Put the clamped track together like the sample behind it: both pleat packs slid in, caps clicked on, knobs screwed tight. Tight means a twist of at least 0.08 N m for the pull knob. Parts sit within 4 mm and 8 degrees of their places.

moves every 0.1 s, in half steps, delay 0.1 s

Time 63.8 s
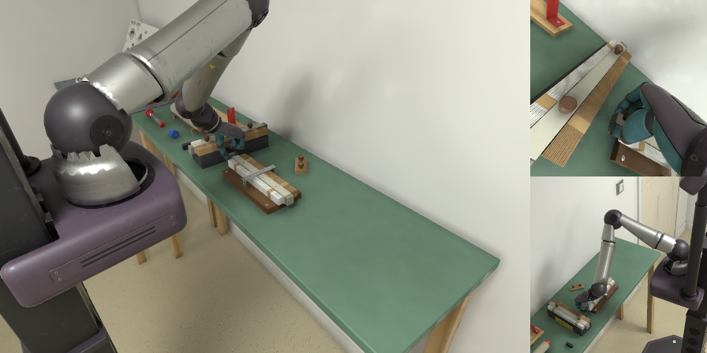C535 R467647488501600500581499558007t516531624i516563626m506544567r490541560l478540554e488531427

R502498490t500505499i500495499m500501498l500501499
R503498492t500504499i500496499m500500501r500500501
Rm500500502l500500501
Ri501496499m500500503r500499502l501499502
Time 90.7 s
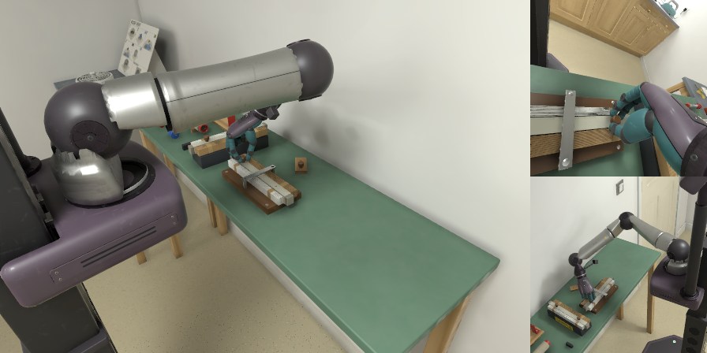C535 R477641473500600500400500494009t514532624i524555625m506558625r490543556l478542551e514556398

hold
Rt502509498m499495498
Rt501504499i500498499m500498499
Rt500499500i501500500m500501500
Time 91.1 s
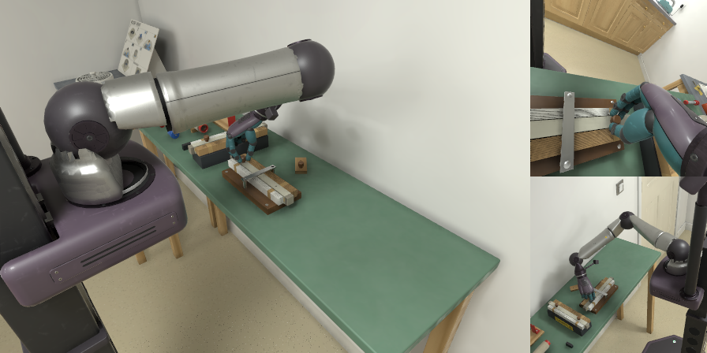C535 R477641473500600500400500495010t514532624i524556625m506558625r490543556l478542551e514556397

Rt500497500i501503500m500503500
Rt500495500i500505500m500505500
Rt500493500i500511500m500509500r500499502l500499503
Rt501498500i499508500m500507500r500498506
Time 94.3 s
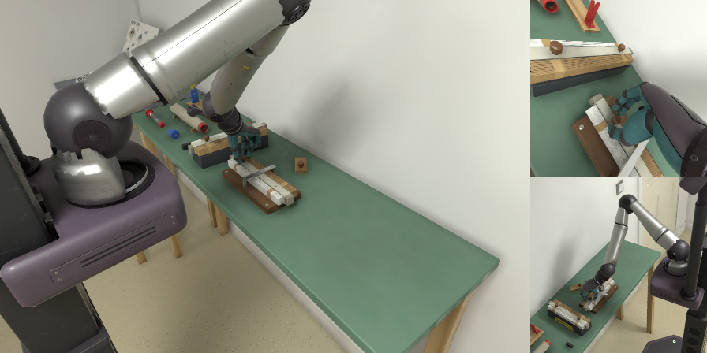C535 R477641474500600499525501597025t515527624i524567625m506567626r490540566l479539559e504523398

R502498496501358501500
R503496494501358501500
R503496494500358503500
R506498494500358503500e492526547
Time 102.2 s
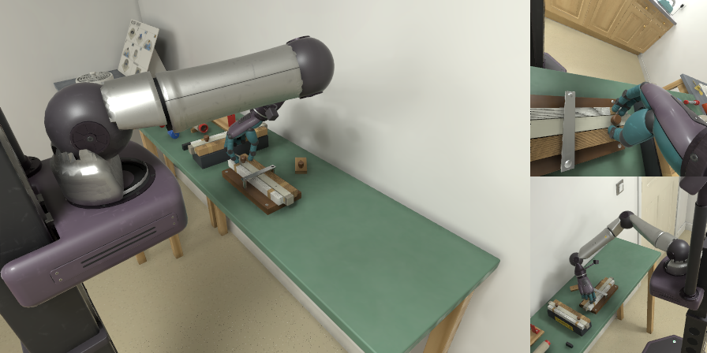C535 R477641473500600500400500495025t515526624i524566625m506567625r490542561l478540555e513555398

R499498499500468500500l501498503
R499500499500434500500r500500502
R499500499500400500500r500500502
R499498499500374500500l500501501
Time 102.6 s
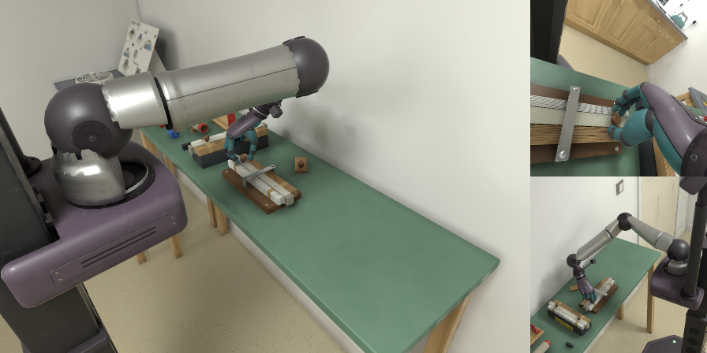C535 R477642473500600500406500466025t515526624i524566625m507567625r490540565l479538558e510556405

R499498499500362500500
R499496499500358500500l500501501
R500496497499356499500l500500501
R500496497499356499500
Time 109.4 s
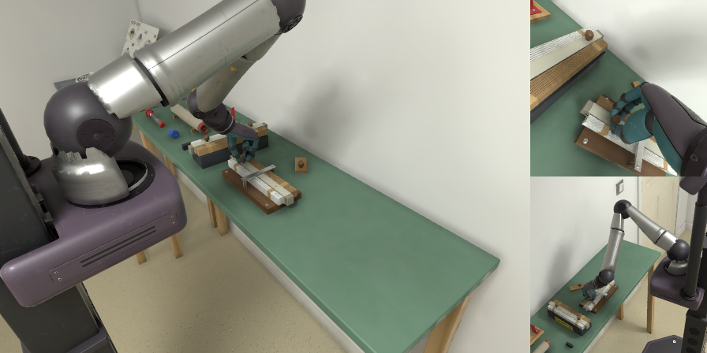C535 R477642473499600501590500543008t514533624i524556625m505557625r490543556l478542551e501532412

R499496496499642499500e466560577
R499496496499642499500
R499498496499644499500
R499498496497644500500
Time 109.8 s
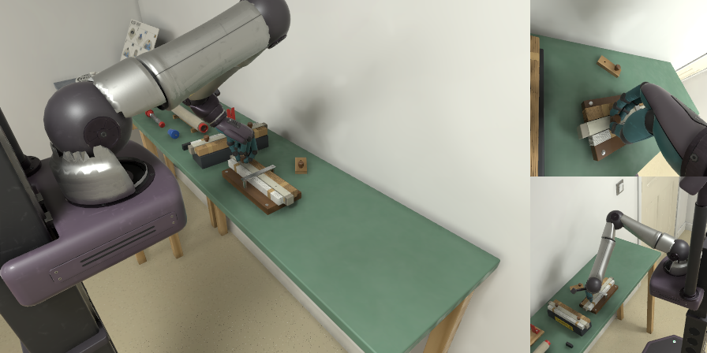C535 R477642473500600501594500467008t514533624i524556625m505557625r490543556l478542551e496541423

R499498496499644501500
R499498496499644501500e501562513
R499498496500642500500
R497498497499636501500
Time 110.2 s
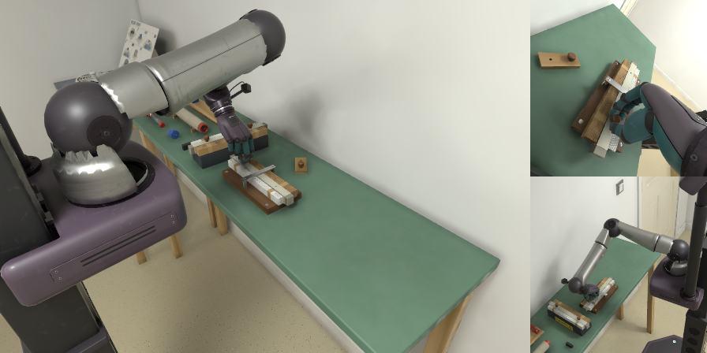C535 R477642473500600500543500410008t513533624i524555625m505557625r490543556l478542551e495550426

R496498496499626501500
R497496497499614501500
R496496496500600500500t509525490i497491496
R496496496500588500500
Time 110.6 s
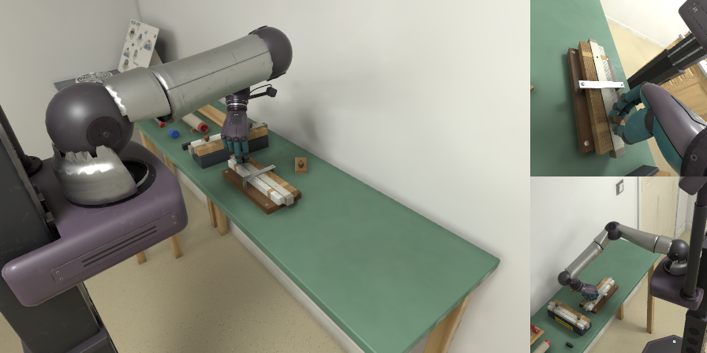C535 R478642473500600499479499402006t508534623i524553624m505558625r490543556l478542551e499556423

R496496498501576501500t512525491m500487494
R496496498501562501500
R494496500501550501500t516525490i498494497m500486493
R494496500501534501500
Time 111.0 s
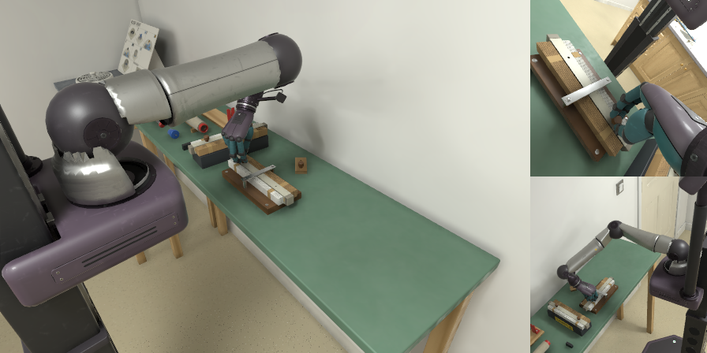C535 R478642473500600499445499416005t505534623i524552624m506558625r490543556l478542551e503557418

Rt518525490
hold
Rt520525490m498485492
hold
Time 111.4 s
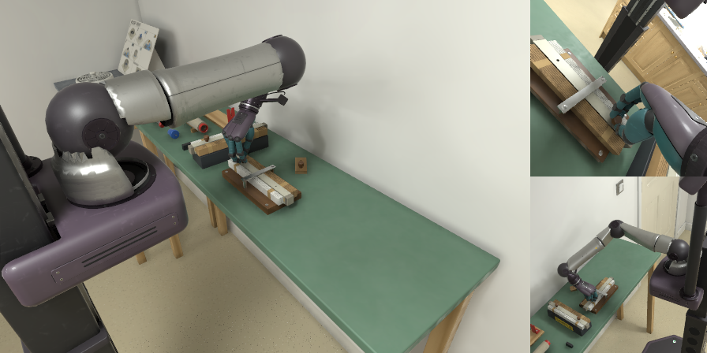C535 R478642473500600499439499421005t505535623i524552623m507559625r490543556l478542551e504558417

Rt522525490m499484492
Rt513514496i499497498m500491496
R496494498t501501500i500499500m500499500
Rt500498500i500502500m499502500
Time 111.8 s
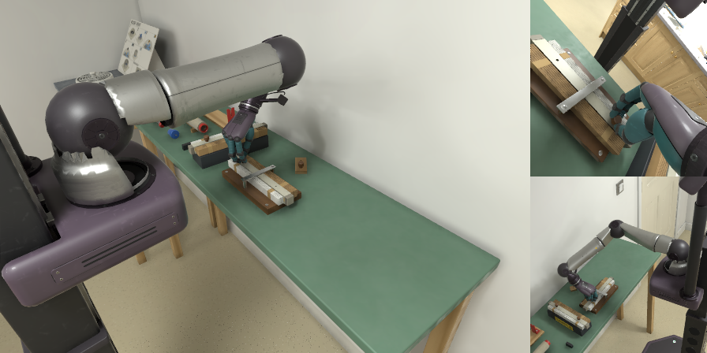C535 R477642473500600499439499421006t505534623i524552623m507559625r490543556l478542551e504558417

R496492498t500496500i500504500m500504500
R499484501503498500500t503492500i500511500m500509500r500499502l500499501
R503466500501494499500t507486501i501518501m500513500r500498504l501498503
R511456500501478499500t508489501i499518501r500497505l501498506
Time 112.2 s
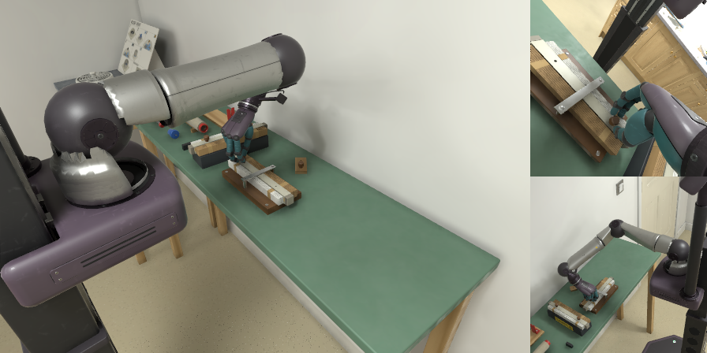C535 R477640473500600500439499420025t508525623i525564624m507568626r490542558l478541552e504556417

R527462499500448500500t506495501i499510501r500499506l500500504
R540478501500420500500t504500501l500500502
R551496501500398500500r500501503l500500502e467474540
R555502503500388500500i500499500r500500502e468466533
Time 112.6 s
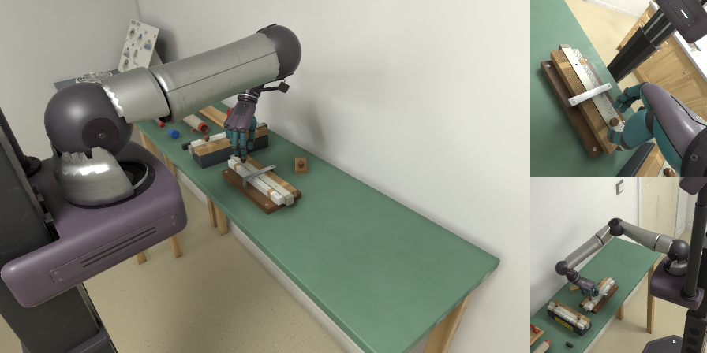C535 R482635473500600500471500404038t514520625i524574625m507573625r490541564l478540557e501552420

R559506501500384500500r500500502e475464524
R559508501499382499500l500500501
R559508501499382499500r500499501
R558508503500382497500l501500501
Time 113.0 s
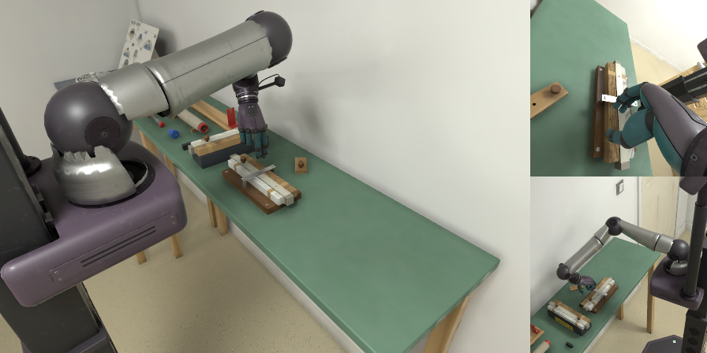C535 R492637474499600500534500406038t515520625i524573625m507573625r490541566l478540559e498547423

R559508501501382499500
R559508501500382500500
R559508501500382500500
R558508503499382499500l500499501
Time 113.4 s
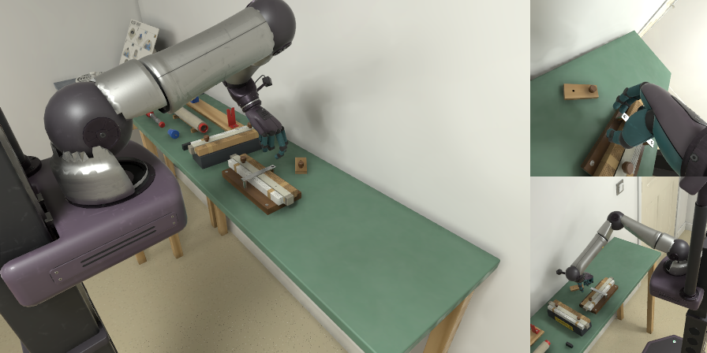C535 R501638475499600500584500445038t515520625i524573625m507573625r490540566l479540559e500540417

R557508501501382499500e533462430
R557508501501382499500e537464417
R558506500503382500500e539468407
R555508500500384500500e536474407
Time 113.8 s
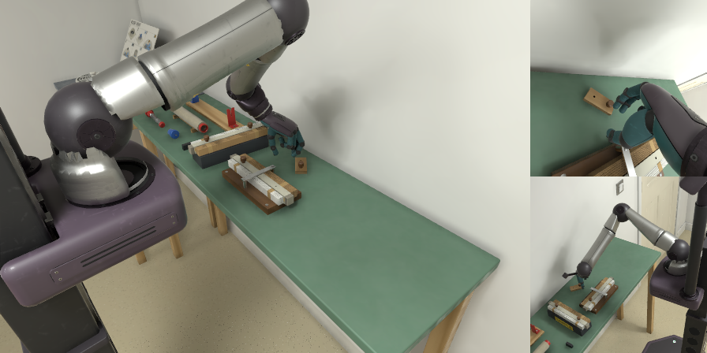C535 R511640476500600499600500507038t515520625i524573625m507573625r490540566l479539560e506534405

R552506500501390499500e532480409
R545506498501404499500e526490423
R537504498503422500500
R526502498503446500500
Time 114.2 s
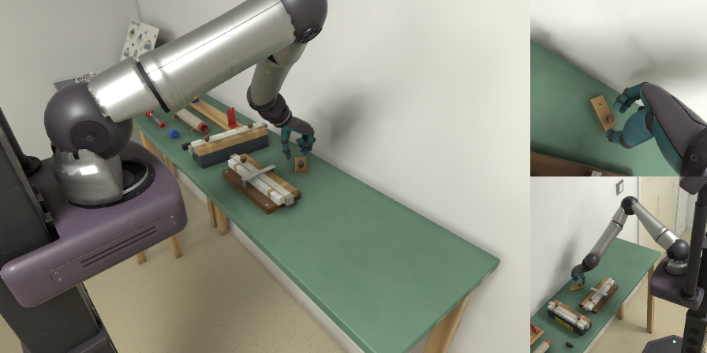C535 R518641476501600499581500558038t515520625i524573625m507573625r490540566l479539560e510531393

R516500499503468500500
hold
hold
hold
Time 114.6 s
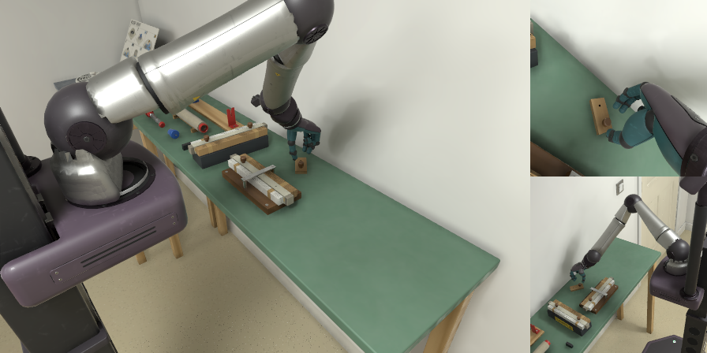C535 R520641477501600500572499569038t515520625i524573625m507573625r490540566l479539560e511530390

hold
R499520499t500505500i500496500m500495500
R499538499
R499550499i500496500
R500548497500500500500t501507499m500497499l500501499
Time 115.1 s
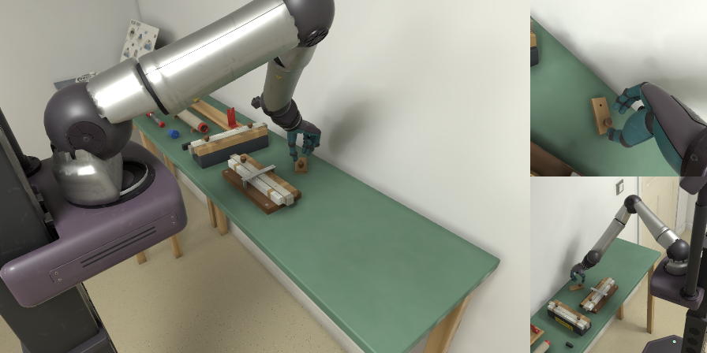C535 R520645477501600500572499569030t515524625i524570625m507569625r490540566l479539560e512534391

R500534497t500501500m500499500
Rt500499500
Rm500501500
Rl500500501
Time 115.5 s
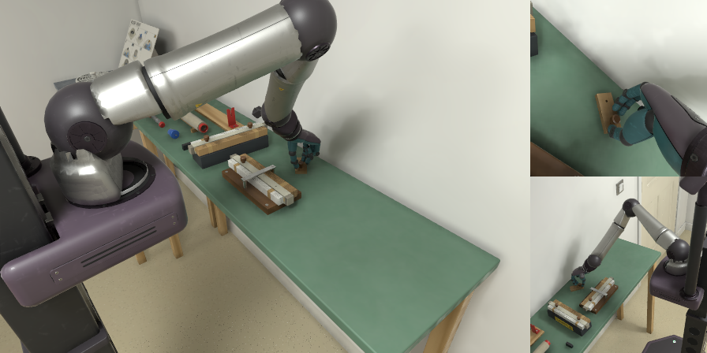C535 R521650477500600500572500569027t515526625i524568625m507568625r490540566l478540559e512537392

hold
hold
Rt500506500i500496500m500496500
hold
Rt500506500i500496500m500496500
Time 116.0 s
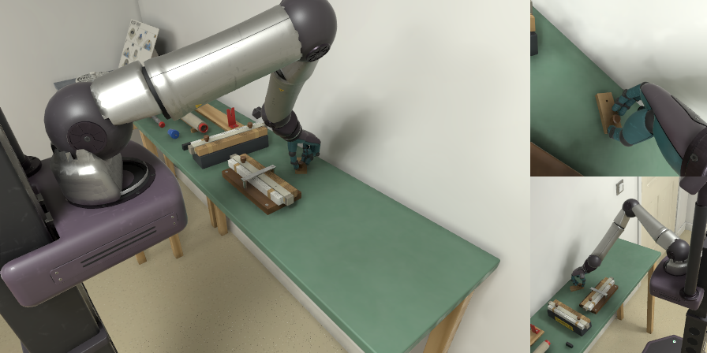C535 R521650477500600500572500569021t515529625i524566625m507565625r490540566l478539560e512537392

Rt500505500i500496500m500496500
Rt500505500i500496500m500496500
Rt500505500i500496500m500496500
Rt500500499i500495500m499500500
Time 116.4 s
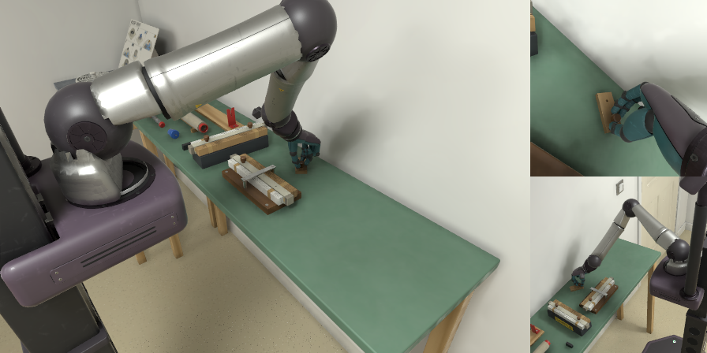C535 R521650477500600500572500569013t515534625i524561625m507562625r490540566l478540560e512537392

Rt500500499i500495500m500501500
Rt501510497i499498499m500496498l501500499
Rt502518495i499496498m500493497r500500497l501500497
R497484497500498500500t501513497i499498499m500495499e500492492
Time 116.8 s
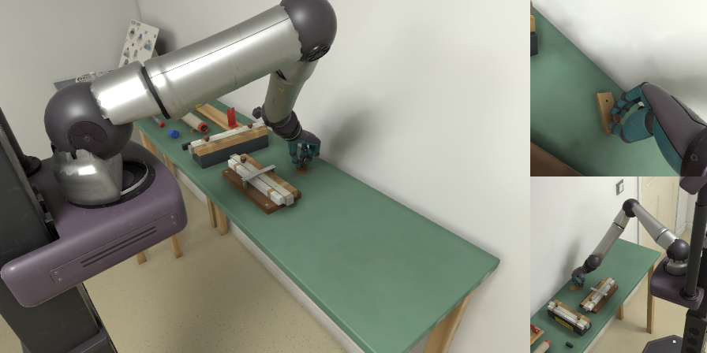C535 R521650477500600500572500569010t515535624i524561625m506561625r490540565l479540559e512537392

R496456496500496500500t501512497i499494498m500494498r500500497l501500497e495470486
R492438486500476500500t501513496i498492497m499492497r500500497l501500498
R484442471500442500500t501514495l500500498
R475458454500410500500t501515495r500500497l500500498
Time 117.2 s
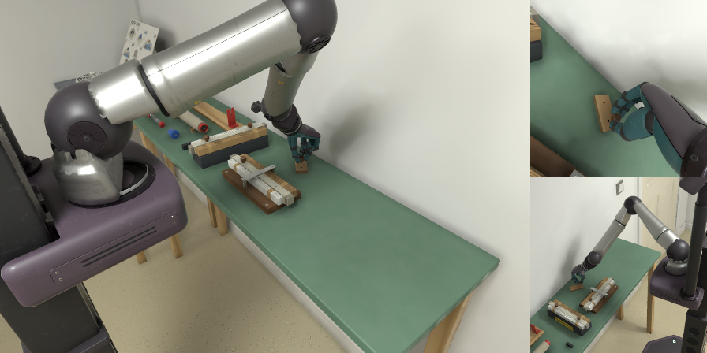C535 R519643475500600500564500577009t515536624i524560625m506561625r490540561l479540555e511531388

R470474446500388500500t502516494r500500497l500500498
R467482443500378500500t502518493i499491497m500491496l500501498
R466484441501376501500t502520493i499490497m500490496r500501498l500501498
R466482438501374501500t502520492i498489496l500501498e455450549
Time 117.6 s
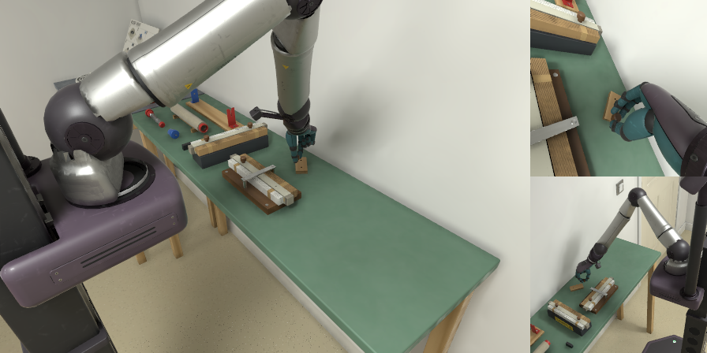C535 R515640467501600500507500600009t515537624i524560625m506561625r490540558l479540553e505518387

R465484434500374503500m500489495r500501499e471476542
R465486434499372501500r500501499l500501499e484494535
R465488434496372501500
R465488434497372500500
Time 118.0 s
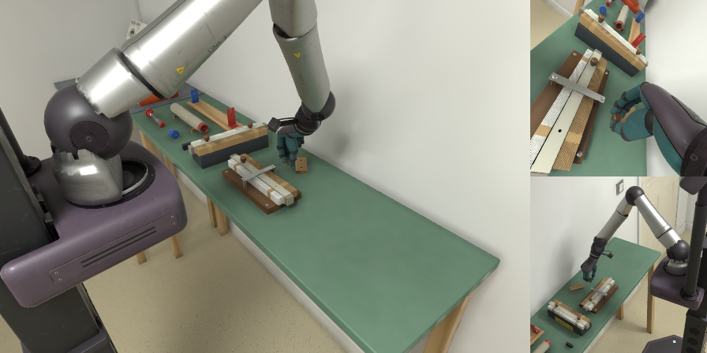C535 R509638458501600501442499581009t515537624i524560625m506561625r490541557l478542551e501515393

R466488436496372501500r499501499
R466488436499374501500
R467488437497374500500e489512544
R469490441497382500500r500502499e484506544
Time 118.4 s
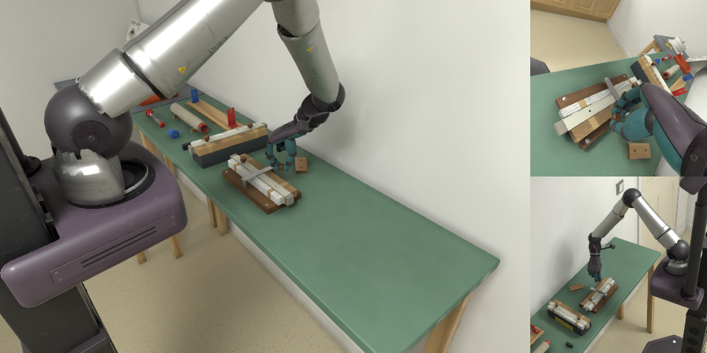C535 R504636448500600501403500525009t515537624i524560625m506561625r490542556l478542551e501516397

R471496450497396500500e482504545
R480508461497420500500
R486524474499448501500
R492530486499472501500
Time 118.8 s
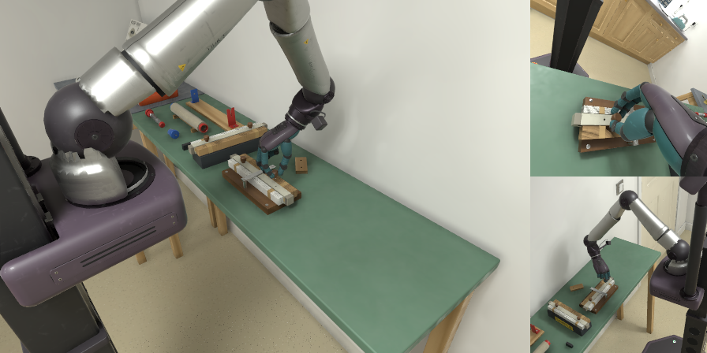C535 R500636441500600501403500477009t515537624i524560625m506561625r490543556l478542551e499517403

Rt500513496i499493498m500492497l500500499
hold
R500502497
Rt501514495
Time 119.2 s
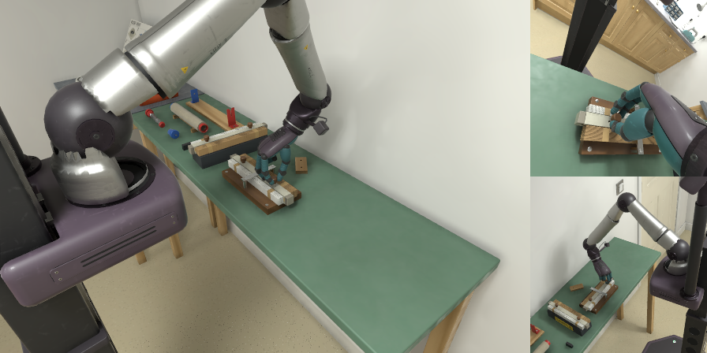C535 R500639441500600500404500472009t515536625i524559625m506561625r490543556l478542550e499519404

hold
hold
hold
R501500499499500501500
R503500500497500506500
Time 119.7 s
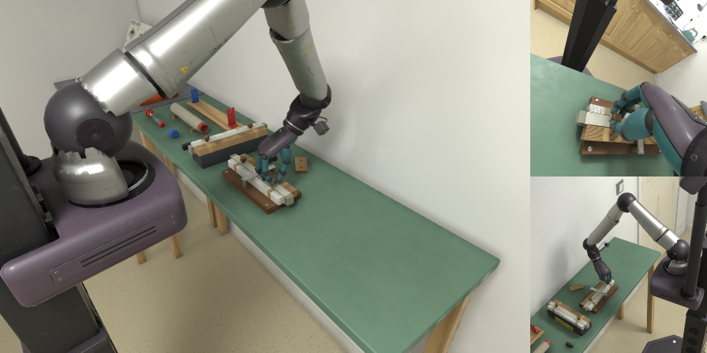C535 R500639441500600500404500472009t515536624i524560625m506561625r490543556l478542550e499519404

R506500500496500507500
R507500499497500508500
hold
hold
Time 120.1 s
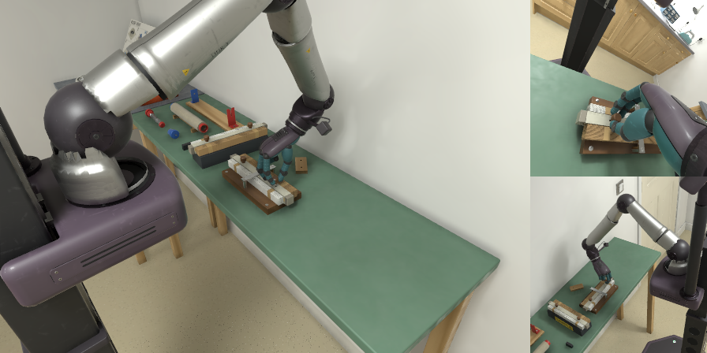C535 R501639441496600498404496472009t515536624i524560625m506561625r490543556l478542550e501522404

R500502497
R497506497
R499508499
R499508499
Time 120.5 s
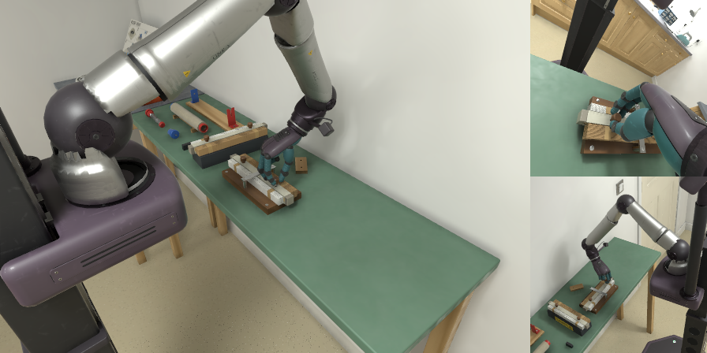C535 R501640441495600498404495472009t515536624i524560625m506561625r490543556l478542550e501523405

hold
hold
R499500499
hold
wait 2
